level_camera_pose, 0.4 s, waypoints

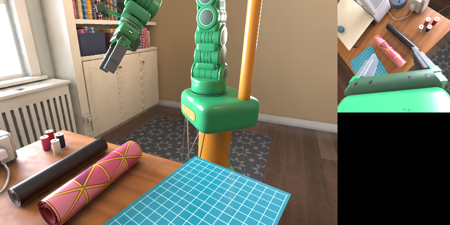R -175 94 624, -48 80 -35, -41 14 90, 94. Camera 409, -1 35 94, 100 2 0
R456523406452580465459514590094

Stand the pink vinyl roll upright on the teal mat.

R460547397466580451422505562094
